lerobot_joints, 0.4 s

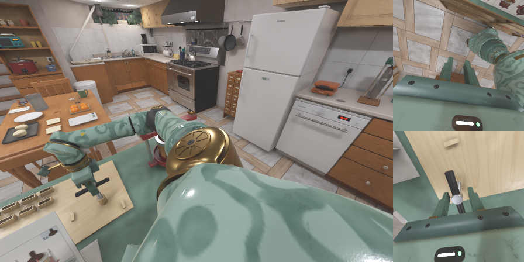R joints 68 61 -72 93 -134 103 136, 470 -379 111, -1 2 -100, 67 -74 -2, 43. L joints 123 59 -96 119 154 -123 62, 376 263 350, -1 0 -100, -66 -75 0, 26. Torso joints 390. Base. Head -86 35. Camera 55 -88 595, 6 -82 -57, -100 -7 0
{"right_j1.pos": 68.0, "right_j2.pos": 61.4, "right_j3.pos": -71.7, "right_j4.pos": 93.1, "right_j5.pos": -133.7, "right_j6.pos": 102.6, "right_j7.pos": 136.1, "right_grip.pos": 39, "left_j1.pos": 122.9, "left_j2.pos": 59.3, "left_j3.pos": -96.3, "left_j4.pos": 118.9, "left_j5.pos": 154.0, "left_j6.pos": -122.9, "left_j7.pos": 61.7, "left_grip.pos": 24, "t1.pos": 390.0, "forward.pos": 0.0, "left.pos": 0.0, "turn_left.pos": 0.0, "pan.pos": -85.9, "tilt.pos": 34.7}

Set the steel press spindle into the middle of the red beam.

{"right_j1.pos": 67.6, "right_j2.pos": 61.3, "right_j3.pos": -71.7, "right_j4.pos": 92.8, "right_j5.pos": -133.7, "right_j6.pos": 102.1, "right_j7.pos": 136.2, "right_grip.pos": 3, "left_j1.pos": 122.9, "left_j2.pos": 59.3, "left_j3.pos": -96.3, "left_j4.pos": 118.9, "left_j5.pos": 154.0, "left_j6.pos": -122.9, "left_j7.pos": 61.7, "left_grip.pos": 24, "t1.pos": 390.0, "forward.pos": 0.0, "left.pos": -0.1, "turn_left.pos": 0.0, "pan.pos": -85.8, "tilt.pos": 34.7}
